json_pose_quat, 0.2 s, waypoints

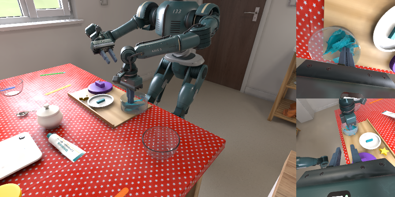R 518 -45 910, 10 82 -57, 99 -13 -1, 30. L 583 156 783, 0 0 -100, -3 -100 0, 0. Base. Camera 1056 683 1196, -65 -58 -50, -67 74 0
{"right": {"position": [0.518, -0.045, 0.910], "rotation": [0.309, -0.667, -0.582, -0.348], "gripper": 0.030}, "left": {"position": [0.583, 0.156, 0.783], "rotation": [0.001, -1.000, 0.015, -0.002], "gripper": 0.000}, "base": [0.000, 0.000, 0.000]}

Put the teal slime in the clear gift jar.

{"left": {"position": [0.584, 0.156, 0.793], "rotation": [0.002, -1.000, 0.015, -0.002], "gripper": 0.005}}
